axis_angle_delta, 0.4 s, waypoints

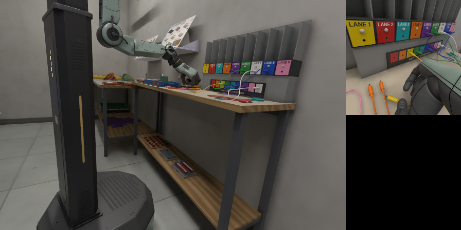R 564 -98 881, 46 19 -87, 38 -92 0, 10, tips 22 36 129, 24 77 130, 8 52 89, -13 48 79. Base. Camera -310 -827 934, 69 69 -23, 72 -69 7

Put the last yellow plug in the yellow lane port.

position: 1.4 0.6 -0.9; rotation: 0.11 0.00 -0.99 0.6; gripper: 1.0; thumb: 0.0 0.0 0.0; index: 0.0 0.0 0.0; middle: 0.0 0.0 0.0; ring: 0.0 0.0 0.0
base: 0.0 0.0 0.0
